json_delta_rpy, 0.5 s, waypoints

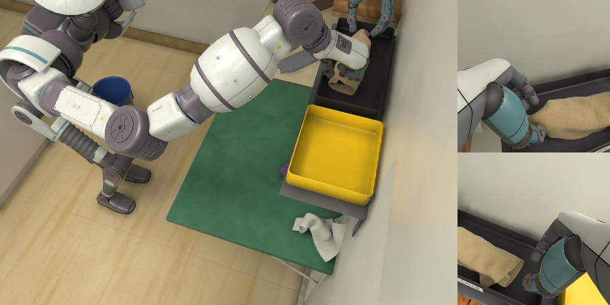R 965 -46 1229, 2 31 -95, 100 3 3, 15, tips 21 33 153, 23 83 155, 8 55 93. L 1001 218 1181, 3 -53 -85, -100 6 -8, 41, tips 21 -27 153, 30 -88 154, 6 -88 155. Base. Camera 931 -805 1918, -19 53 -83, 95 32 -1

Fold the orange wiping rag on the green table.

{"right": {"position": {"x": 0.0, "y": -0.1, "z": 0.0}, "thumb": {"thumb_x": 0.2, "thumb_y": -0.2, "thumb_z": 0.0}, "index": {"index_x": -0.5, "index_y": 0.5, "index_z": 0.0}, "middle": {"middle_x": 0.0, "middle_y": -0.1, "middle_z": 0.0}}, "left": {"position": {"x": -11.3, "y": 7.3, "z": 39.7}, "rotation": {"roll": 2.2, "pitch": -1.1, "yaw": -0.5}, "grip": 0.41, "thumb": {"thumb_x": 0.3, "thumb_y": 3.4, "thumb_z": 0.0}, "index": {"index_x": 0.0, "index_y": -4.0, "index_z": 0.0}, "middle": {"middle_x": 0.0, "middle_y": -3.9, "middle_z": 0.0}}, "base": {"forward": 0.2, "left": 0.1, "turn_left": 0.0}}
